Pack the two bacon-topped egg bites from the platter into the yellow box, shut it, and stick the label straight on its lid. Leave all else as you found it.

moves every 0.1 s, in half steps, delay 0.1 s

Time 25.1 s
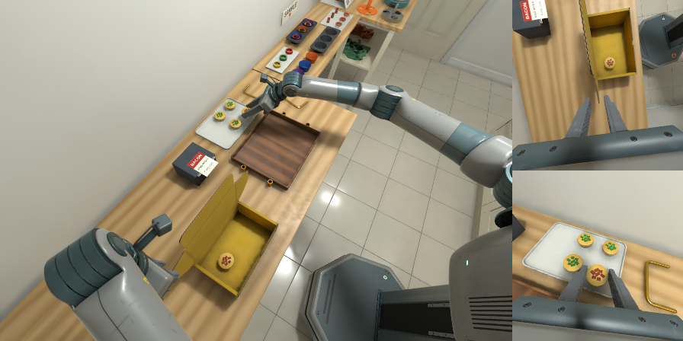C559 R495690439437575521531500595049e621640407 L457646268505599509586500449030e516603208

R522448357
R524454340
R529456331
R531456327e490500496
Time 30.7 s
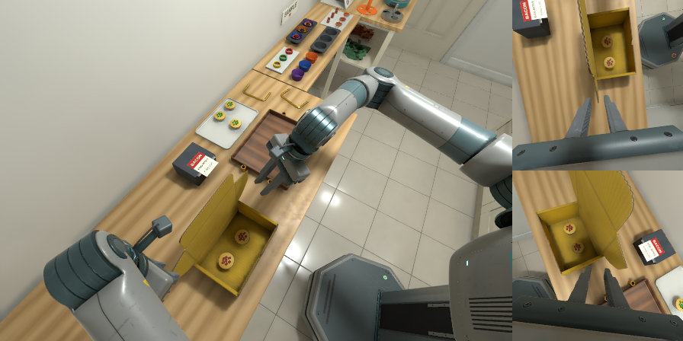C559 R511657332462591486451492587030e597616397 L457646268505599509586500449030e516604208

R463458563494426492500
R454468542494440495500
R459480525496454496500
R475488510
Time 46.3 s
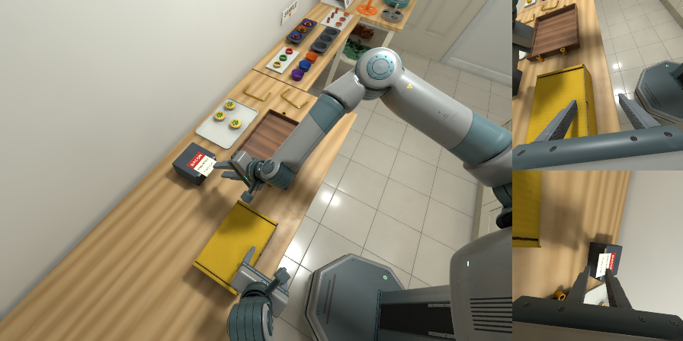C559 R475676355434564539445423532034e577591376 L517682282519581556585515449096e526643164

L500488500
L490474499500500497500
L473458497500500494500
L447450493501500490460
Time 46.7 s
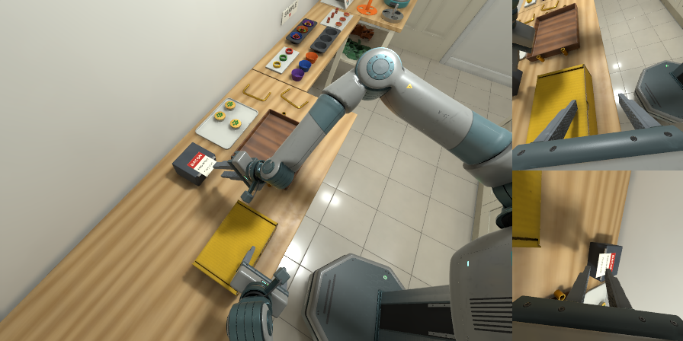C559 R475676355434564539445423532034e577591376 L517681282519581555585515449096e526643164

L420450488501502487460
L396454485503502484460
L380458485503500484460
L377462482503500484464
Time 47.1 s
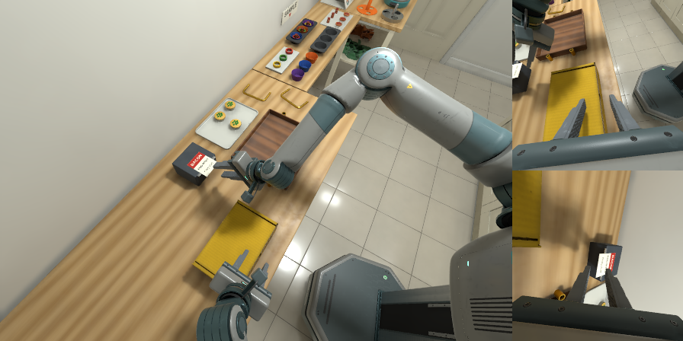C559 R475676355434564539445423532034e577591376 L506674281525579556585509449052e524639168

L381464483503500484500
L397468486502500486500
L421476489502500489500
L450482493
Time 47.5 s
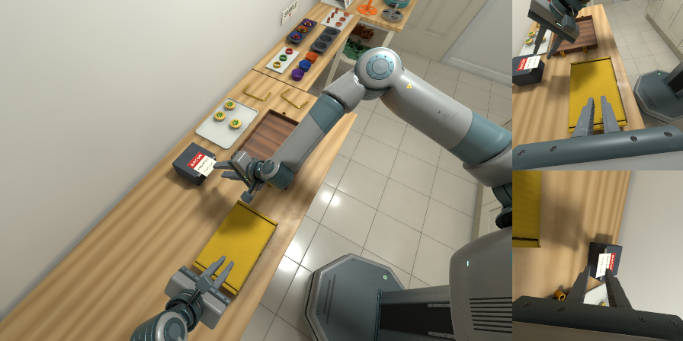C559 R475676355434564539445423532034e577591376 L486669278532575557586502449016e520634177

L474490496
R503498500
hold
hold
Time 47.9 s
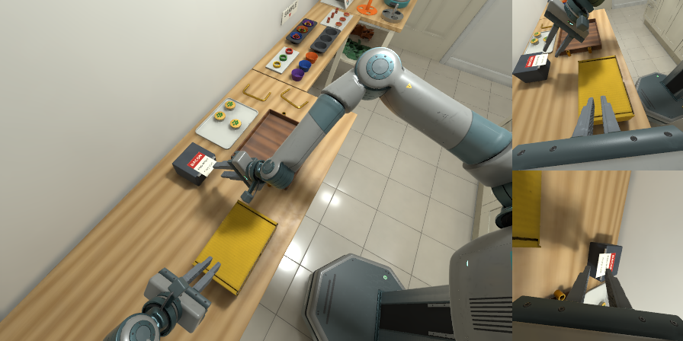C559 R475676355434564539445423532034e577590376 L480667277535574558586500448016e519632181

hold
hold
hold
R503498503 L501498501
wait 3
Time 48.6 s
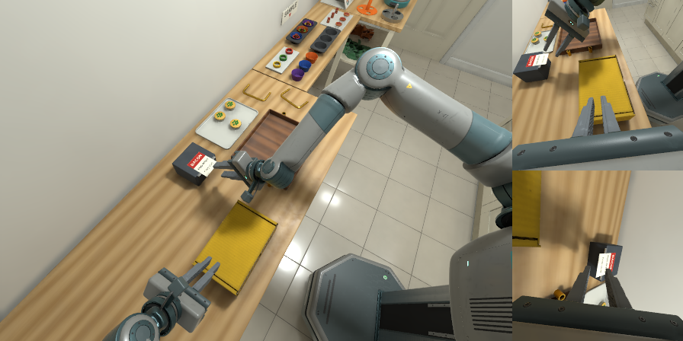C559 R475676355434564539445423532034e578591376 L479667277534574558586500449016e519632182

hold
R499504501
R495512503
R485522508
R474526514 L501498501
R463522521497502500500
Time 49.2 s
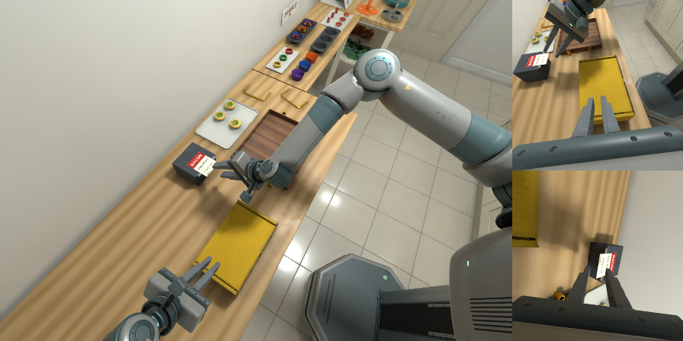C559 R474678356434564539445423532034e577592376 L479667277534574558586500449016e519632182

R458516524
R459506525
R464502522500500500500
R473498519
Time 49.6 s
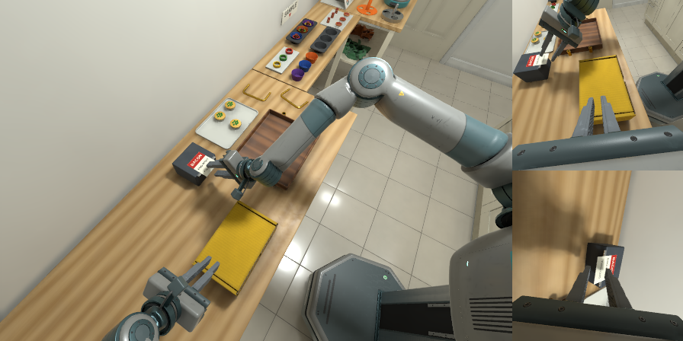C559 R468682359434565539445424534034e575596374 L479667277534574558586500449016e518632182

R481498512
hold
hold
hold
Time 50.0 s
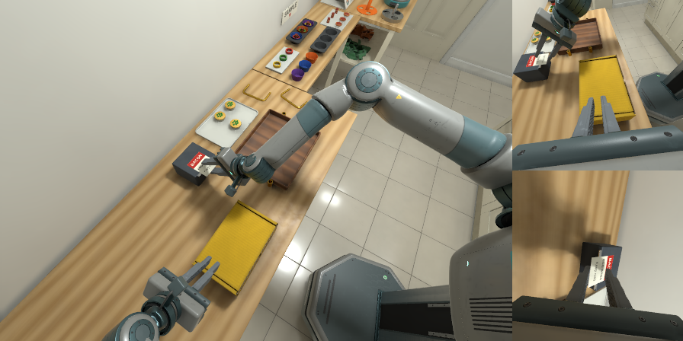C559 R464682362435565539444424533035e574597373 L479667277534574558586500449016e518632182

R501498501501500501494
hold
R503498500500500500494
hold
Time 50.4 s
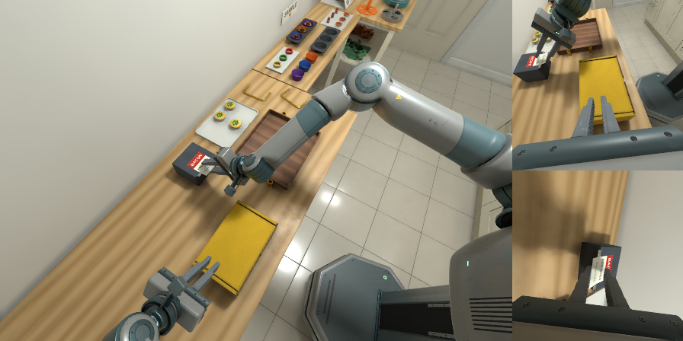C559 R463682362434564539445423533029e574598372 L479667277534574558586500449016e518632182

R503498500500500500494
hold
R503498500500500500494
R503498500
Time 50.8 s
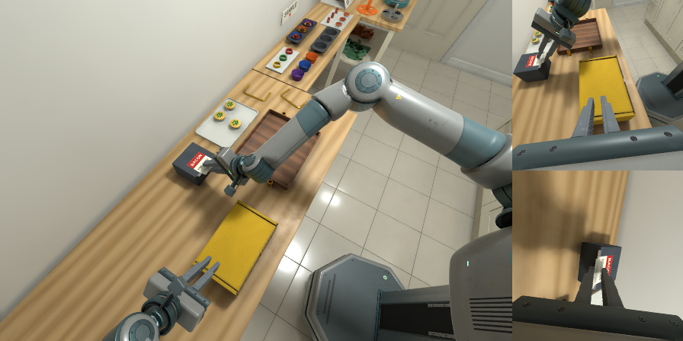C559 R463682362434564539445424533017e574598372 L479667277534574558586500449016e518632182

R503498500500500500497
hold
R503498500499500501497
R503498500
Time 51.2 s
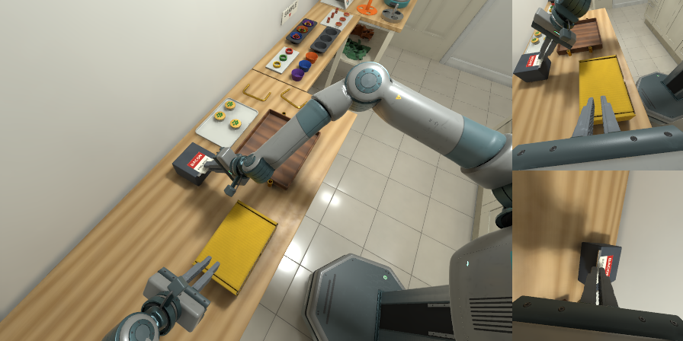C559 R463682362434565539445424533005e574598372 L479667277534574558586500449016e518632182

hold
R503494500500500500500
R501486501
R497472503
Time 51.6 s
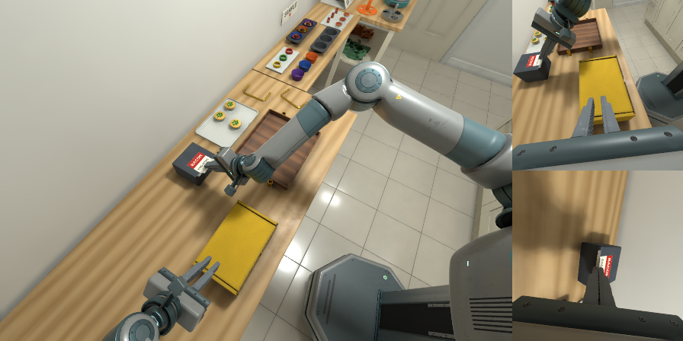C559 R463682362434564539445423533000e574598373 L479667277534574558586500449016e518632182

R496454504e498476493
R493434505e502464494
R496422502e505456494
R506420484e505452491
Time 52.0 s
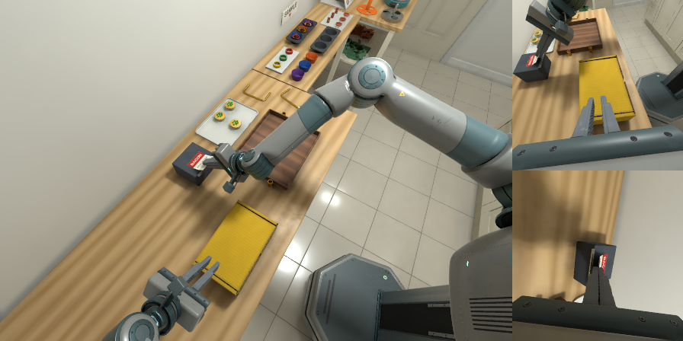C559 R462676362434564539445423533000e574594373 L479667277534574558586500449016e518632182

R518426462
R535446430
R548468404
R558486383
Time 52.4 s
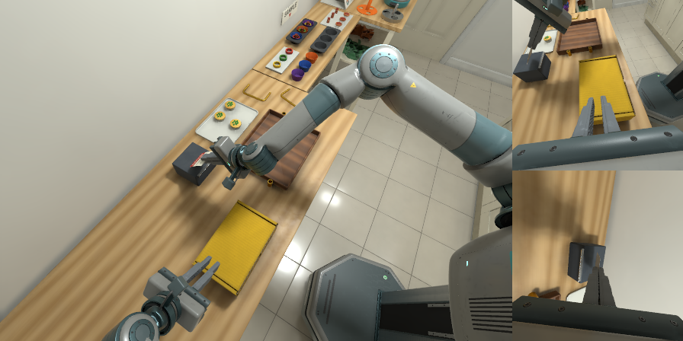C559 R464665358434564539445423533000e576586372 L479667277534574557586500449016e518632182

R562494373
R563496369e470482444
R563498369
R564498367
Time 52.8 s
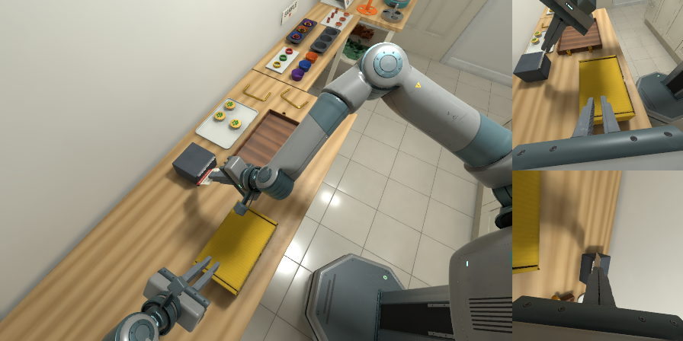C559 R473663339434564539445423533000e573582366 L479667277534574558586500449016e518632182

R566500369
R566500369
R564500370e465494416
R562500373
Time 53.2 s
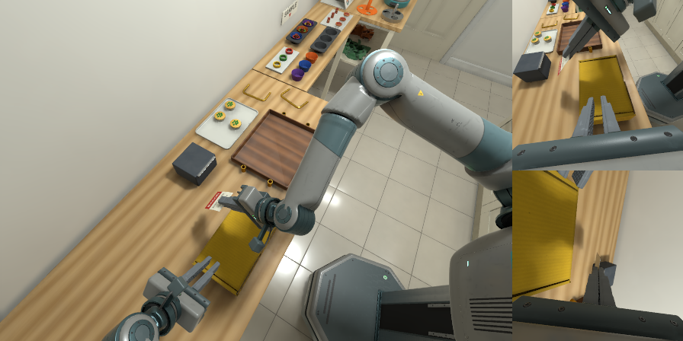C559 R483663318434564539445423533000e568580355 L479667277534574558586500449016e518632182

R558498383
R548498406
R537498431
R523498462
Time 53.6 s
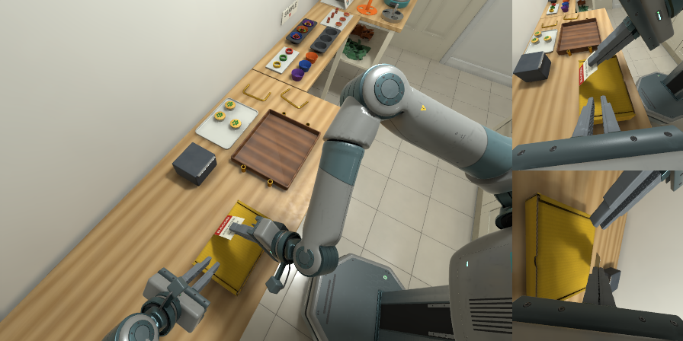C559 R492663298434564539445423533000e563579342 L479667277534574558586500449016e518632182

hold
R505498494
hold
L504498501
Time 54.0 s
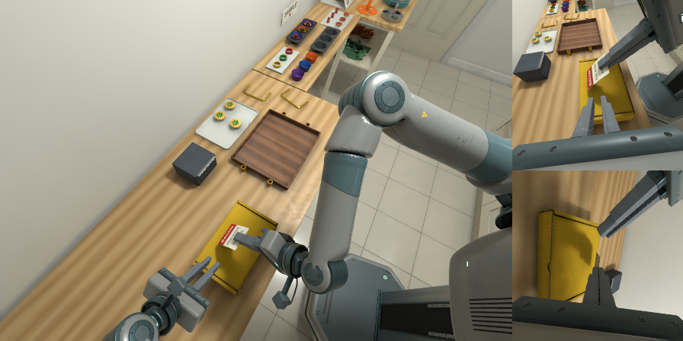C559 R494663293434564539445423533000e562579338 L479667277534574558586500449016e518632182

hold
hold
R503502503
R503508503
R503520503
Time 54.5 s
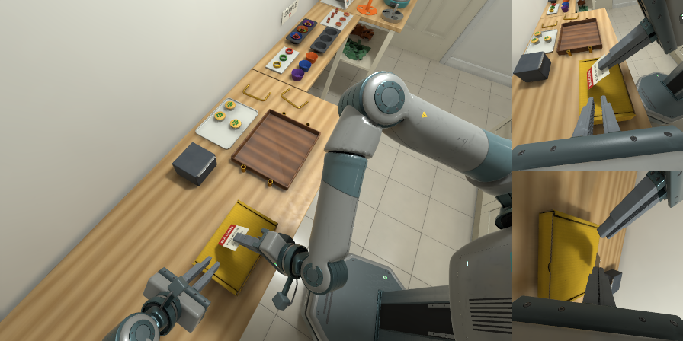C559 R494663293434564539445423533000e562579338 L479667277534574558586500449016e518632182

R501530501 L503498503
R506538500 L506502511
R508542497 L514506523
R512542495 L524516545
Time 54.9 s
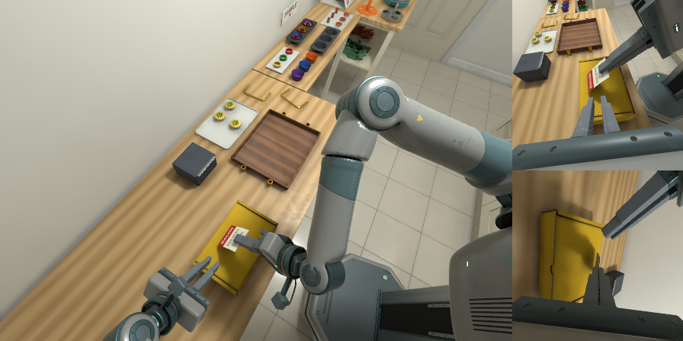C559 R494667293434564539445424533000e561582338 L479667277534574558586500449016e518632182

R518540492 L535522566
R519540493e489528482 L542530580
R518536492 L543536584
R514530493 L543540575
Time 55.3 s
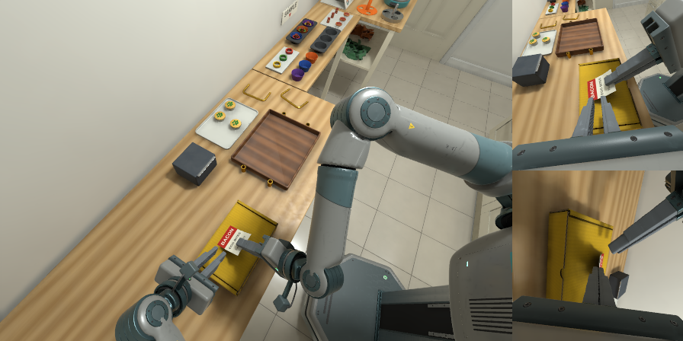C559 R496674292434564539445423533000e560587336 L483670286535574557586500449016e518634186

R511522496501500499500 L538540563
R507512498 L531538546500500500500
L522534530
L514526518
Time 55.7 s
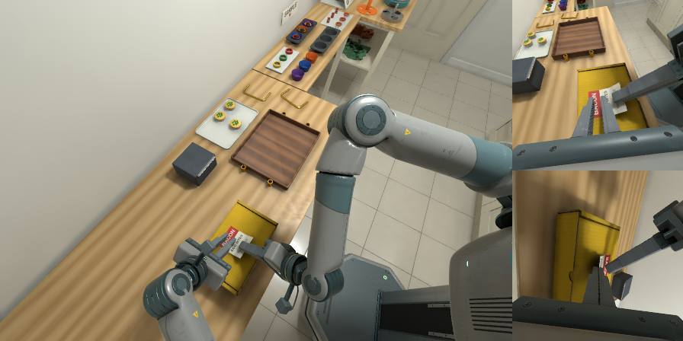C559 R498679291434564539445423533000e559589334 L489677297535574557586500449016e519639192

R501498501500500500512 L507518507
R499492501 L504514504
R497488503500500500503
hold
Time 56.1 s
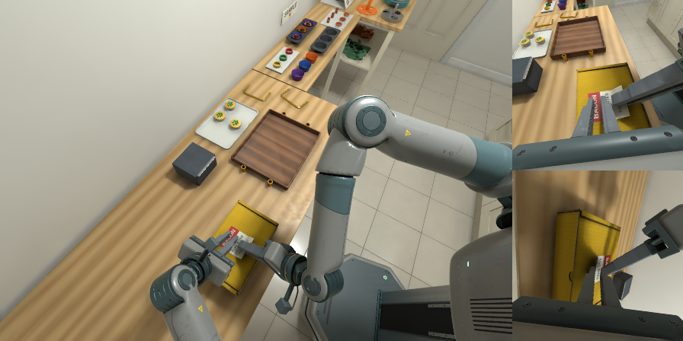C559 R498679291434564539445423533012e558589334 L490679298535574558586500449016e519640193

hold
R510496498
R523496489 L504510504
R545488476 L504498504
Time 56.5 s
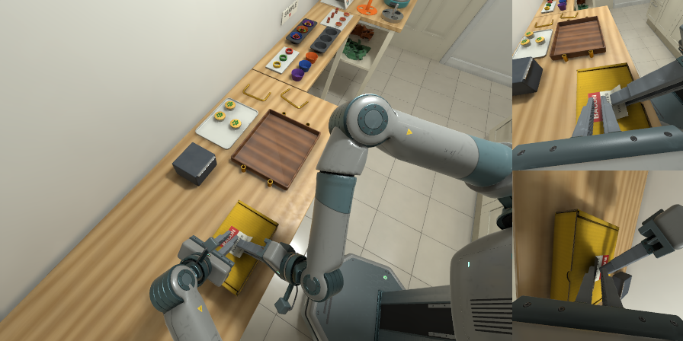C559 R497678291434564540445423533015e559589334 L490679298535574558586500449016e519640194

R562478467 L506486502
R564470464 L514480496
R559468467 L526478488
R541474478 L541482475
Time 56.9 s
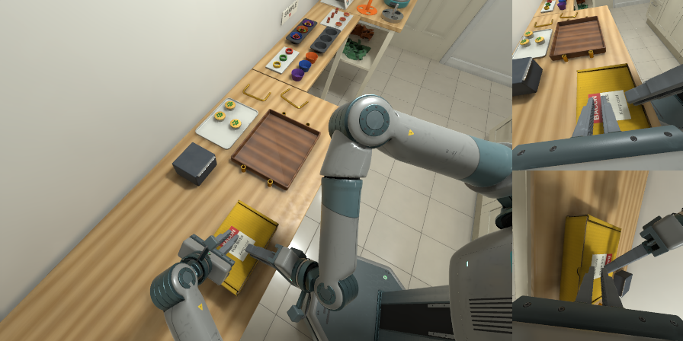C559 R505675287434564539445423533015e559587332 L490678299535574557586499448016e519640194

L551492470
L544508475
R504498501 L533522484
L518526492
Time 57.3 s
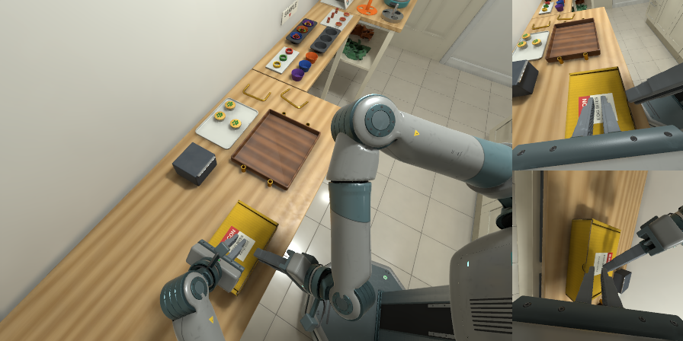C559 R510672284434564540445423533015e559585330 L497677295534574557586500449016e520641186

L511522496
hold
hold
L503510500
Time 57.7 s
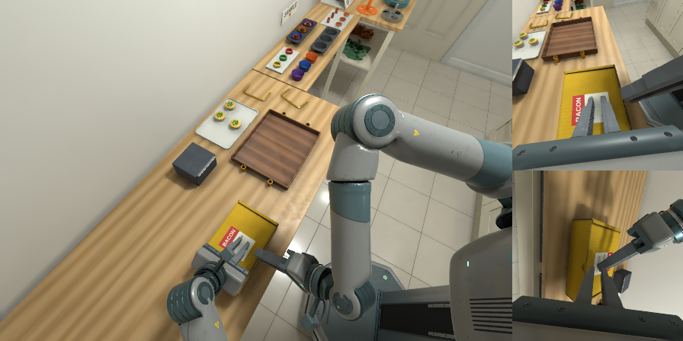C559 R510672284434564540445423533015e559585330 L499680294534574558586500449016e521643184

hold
hold
R504492504500500500540 L503500500
R509482508500500500540 L504490498
R518464516500500500538 L502470491
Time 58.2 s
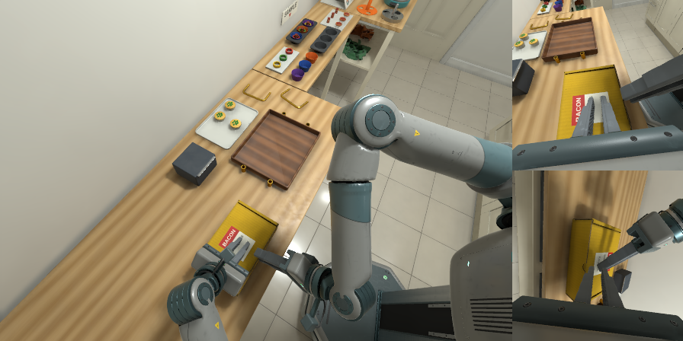C559 R510672284434564540445423533032e559585330 L499680294534574558586501449016e521643184

R527450521 L502446483497500500540
R531440525e520454531 L498422466500500500540
R533438526e523450531 L498412451500500500534
R527448524 L496410441
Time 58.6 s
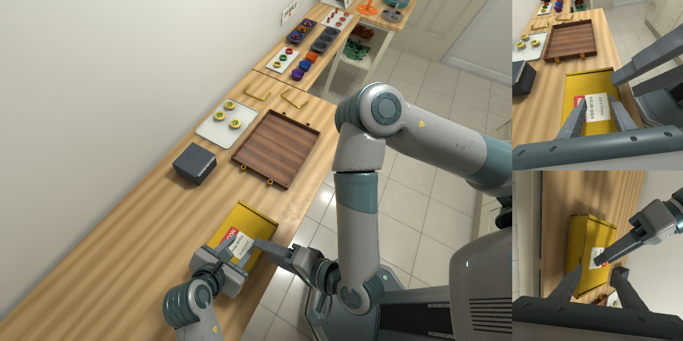C559 R513666287434564539445423533070e561580333 L498674291534574557586500449056e520640182

R521460519 L495418437
L497434446
L496452459
R504494504 L500472476
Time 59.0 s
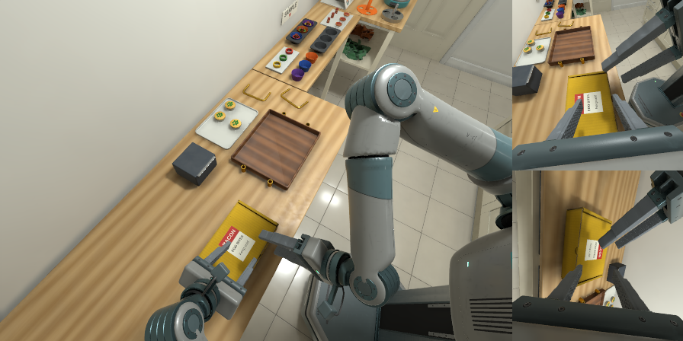C559 R516659290434564539445423533070e564574337 L497661282534574558586500449070e520633175

hold
L503494497
hold
hold
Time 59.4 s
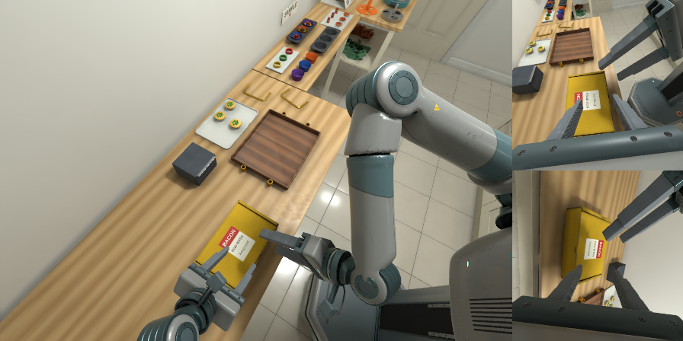C559 R516659290435564540445423533070e564573337 L497657278535574558586500449070e520632173

hold
hold
hold
hold
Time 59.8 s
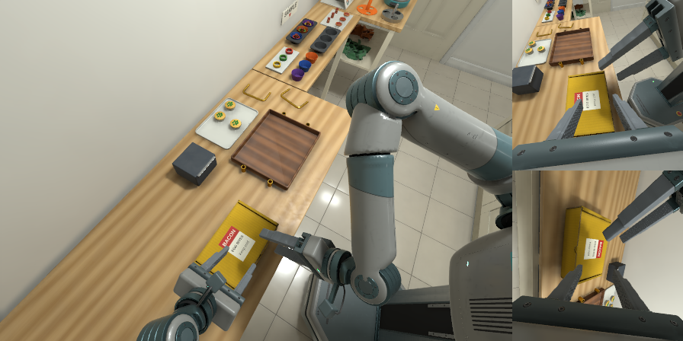C559 R516658290435564540445423533070e564573337 L497657279535574558586500449070e520632173

hold
hold
hold
hold
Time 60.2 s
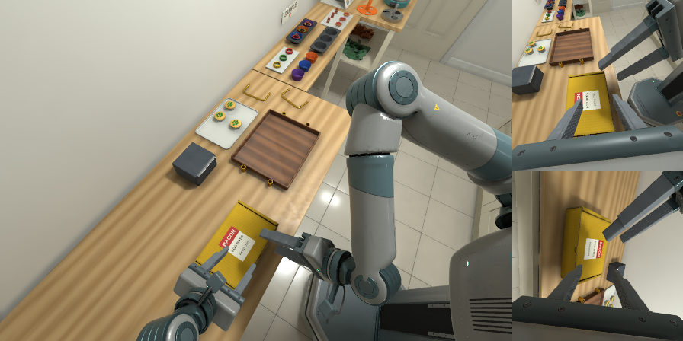C559 R516658290435564540445423533070e564573337 L497657279535574558586500449070e520632173

done
